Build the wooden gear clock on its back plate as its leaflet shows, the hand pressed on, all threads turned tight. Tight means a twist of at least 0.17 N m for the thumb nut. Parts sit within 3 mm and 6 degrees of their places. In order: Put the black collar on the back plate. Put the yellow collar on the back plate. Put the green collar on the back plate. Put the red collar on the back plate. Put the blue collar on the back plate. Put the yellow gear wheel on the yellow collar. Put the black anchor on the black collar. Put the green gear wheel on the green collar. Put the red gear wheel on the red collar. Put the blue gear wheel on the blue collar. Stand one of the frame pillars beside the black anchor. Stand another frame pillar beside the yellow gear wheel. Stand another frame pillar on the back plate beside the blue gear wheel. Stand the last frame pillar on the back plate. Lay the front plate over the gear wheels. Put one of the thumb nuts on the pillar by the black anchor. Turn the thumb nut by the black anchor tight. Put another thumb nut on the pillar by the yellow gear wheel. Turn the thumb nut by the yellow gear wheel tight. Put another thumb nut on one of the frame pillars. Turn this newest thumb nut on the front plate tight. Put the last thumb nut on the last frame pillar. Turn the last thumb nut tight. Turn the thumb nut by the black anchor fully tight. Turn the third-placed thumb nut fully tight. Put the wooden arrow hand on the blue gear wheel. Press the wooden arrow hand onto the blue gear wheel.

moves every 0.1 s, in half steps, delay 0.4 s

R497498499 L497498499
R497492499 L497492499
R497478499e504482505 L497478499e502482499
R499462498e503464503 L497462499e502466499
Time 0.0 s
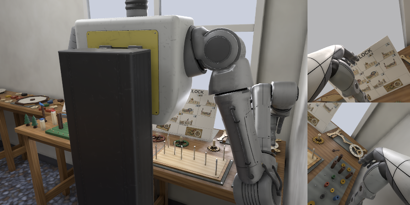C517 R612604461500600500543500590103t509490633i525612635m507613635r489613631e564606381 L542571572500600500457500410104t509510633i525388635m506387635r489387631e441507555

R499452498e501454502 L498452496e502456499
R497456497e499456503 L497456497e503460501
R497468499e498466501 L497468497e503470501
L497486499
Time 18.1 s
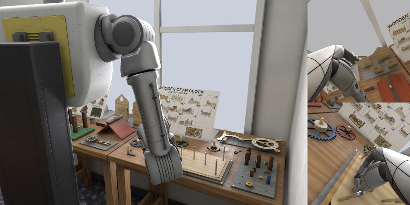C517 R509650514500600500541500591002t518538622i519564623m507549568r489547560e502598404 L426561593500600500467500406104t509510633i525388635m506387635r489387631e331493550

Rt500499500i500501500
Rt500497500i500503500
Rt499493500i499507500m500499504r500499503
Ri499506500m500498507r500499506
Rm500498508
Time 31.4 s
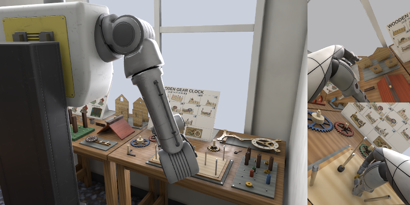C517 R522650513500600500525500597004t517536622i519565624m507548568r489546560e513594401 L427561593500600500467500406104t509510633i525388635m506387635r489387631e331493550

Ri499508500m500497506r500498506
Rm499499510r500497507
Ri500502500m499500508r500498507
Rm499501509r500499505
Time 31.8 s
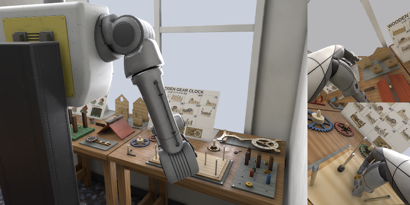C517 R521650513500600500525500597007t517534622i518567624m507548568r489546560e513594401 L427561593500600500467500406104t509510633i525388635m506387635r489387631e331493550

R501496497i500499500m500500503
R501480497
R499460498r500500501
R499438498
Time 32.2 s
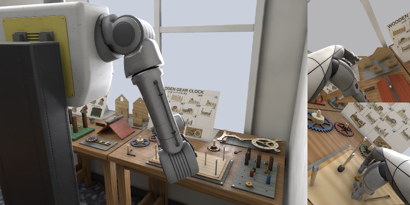C517 R521650513500600500525500597015t516529622i518574624m506547578r489543569e513594401 L427561593500600500467500406104t509510633i525388635m506387635r489387631e331493550

R499426498
R500420500
R500420500
R499428498
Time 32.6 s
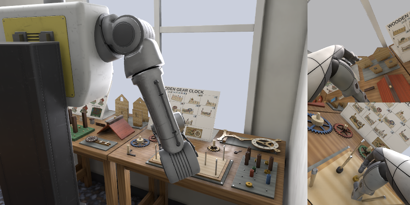C517 R521645513500600500525500597014t516529622i518573624m507547580r489543571e515594400 L427561593500600500467500406104t509510633i525388635m507387635r489387631e331493550

R499442498e526492511
R501468497
R501488497
hold
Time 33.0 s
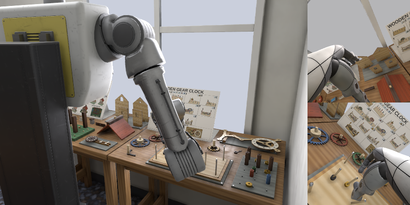C517 R522629513500600500525500597014t516529622i518573624m507547580r489543571e519592402 L427561593500600500467500406104t509510633i525388635m506387635r489387631e331493550

hold
Rt500499501i500501502
Rt498493506i498510508
Rt496480512i498524512
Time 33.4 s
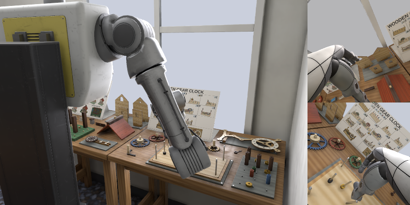C517 R522623513500600500525500597015t516529622i518573624m507547580r489543571e522591402 L427561593500600500467500406104t509510633i525388635m506387635r489387631e331493550

R499498498t494468510i499530509
Rt495470505i501525503
Ri501516499
Rt498491498
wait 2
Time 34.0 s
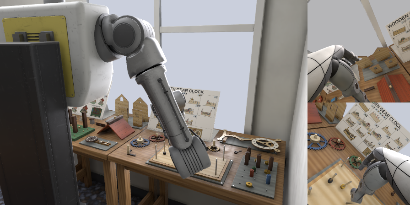C517 R522623513500600500525500597053t511505635i516601636m507547580r489543571e522591403 L427561593500600500467500406104t509510633i525388635m506387635r489387631e331493550

R521498489500508500500t501504501i500497501
R547498478500518500500t501508501i500493501
R572500466501528502500t502511501i500490501
R589500459502536499500t502511500i500490500
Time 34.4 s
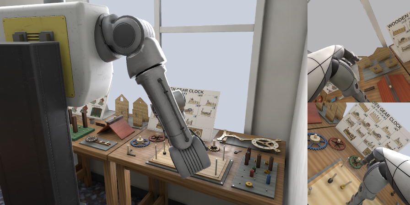C517 R522623513500600500525500597071t509491633i516610635m507547580r489543571e522591403 L427561593500600500467500406104t509510633i525388635m507387635r489387631e331493550

R604500452502542499500t502509500i500491499
R611498449500546500500t502509500i500491499
R617498447499548498500t502510500i500491500
R618498446499550498500t502510500i500490500
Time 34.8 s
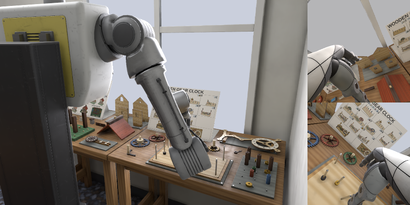C517 R532623508499600500538500592057t510500634i517601636m507547580r489543571e521591398 L427561593500600500467500406104t509510633i525388635m506387635r489387631e331493550

R618500446499550498500t502510500i500490500
R618500446499548498500t502509500i500489500e513498510
R618498446499548498500t501508500i499489500e519496514
R618498446499548498500t501507500i499489500e520496522
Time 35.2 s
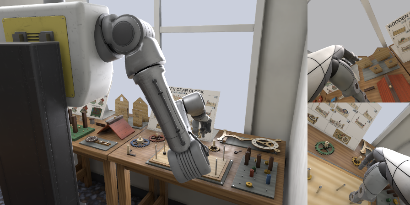C517 R555623498499600501566500575040t512512634i517590636m507547580r489543571e520590394 L427561593500600500467500406104t509510633i525388635m506387635r489387631e331493550

R617498447499548498500t501507500i500495500e521496530
R614500450498550496500t500501500e524496536
R599510457498550496500t500503499i501493498m500501499r500500499
R580522464499552498500t500499500i500497500m500501500r500501500
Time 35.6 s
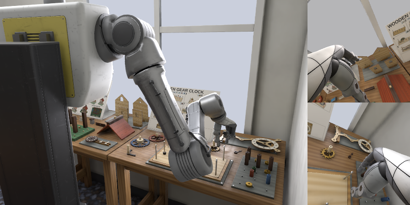C517 R579623488499600501587501549023t514522634i516577636m507546580r489543571e523589396 L427561593500600500467500406104t509510633i525388635m506387635r489387631e331493550

R546536476497548499500t501504500
R518540490497540499500m500500501r500500501
R502526499498524496500t500500501
R498510501t500504499i500495498m500500499r500500499
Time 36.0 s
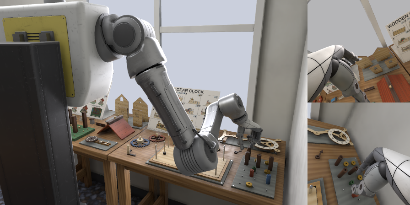C517 R603626478499600501599501512015t515527634i517569635m507547579r489543571e526589403 L427561593500600500467500406104t509510633i525388635m506387635r489387631e331493550

R497500499499502498500t500502500i499500500m500500501r500500499
Rm500500501
R497502499i500503501m500500501r500500501
R498518501
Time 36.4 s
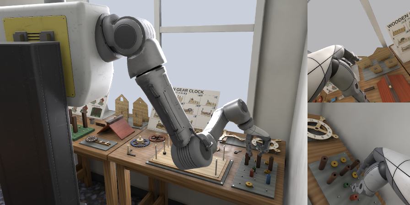C517 R606631477500600501600500493014t515528634i517570636m507547580r489543572e524591410 L427561593500600500467500406104t509510633i525388635m506387635r489387631e331493550

R498536501
R497550499
R497552499500500500500
R497544499
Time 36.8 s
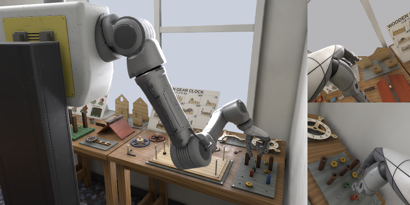C517 R606632477500600500600500493011t515531634i516571636m507547581r489544571e524592410 L427561593500600500467500406104t509510633i525388635m506387635r489387631e331493550

R498534501
R497526499
R499522498
R499512498
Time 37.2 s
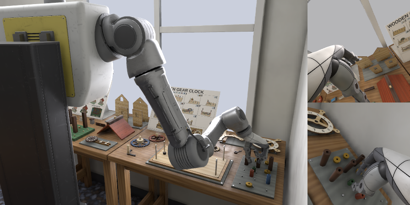C517 R606642477500600500600500493012t515531634i517571636m507547581r489544572e522593412 L427561593500600500467500406104t509510633i525388635m506387635r489387631e331493550

hold
hold
hold
hold
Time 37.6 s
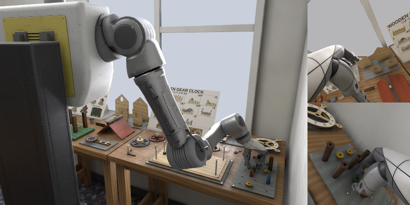C517 R606648477500600500600500493012t515531634i517571636m507547581r489544572e521593413 L427561593500600500467500406104t509510633i525388635m506387635r489387631e331493550

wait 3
Rt501503500i500496500
Rt501505500i500494500
Ri500494500
Rt501504500i501494500
Rt501504500i501494500
Rt500502499i500496498m500500499r500500499
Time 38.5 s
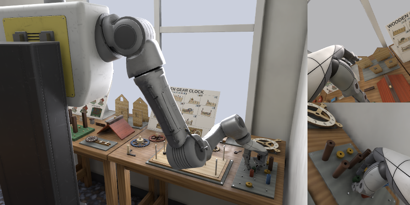C517 R606648477500600500600500493010t516532634i517569636m507547581r489544572e521593413 L427561593500600500467500406104t509510633i525388635m506387635r489387631e331493550

Rt501506498i501492497m500500497r500500498
Rt501511496i502489495m500500496r500500497
R497492499t501512497i502490497r500500497e508498499
R497482499t501511497m500500497r500500497
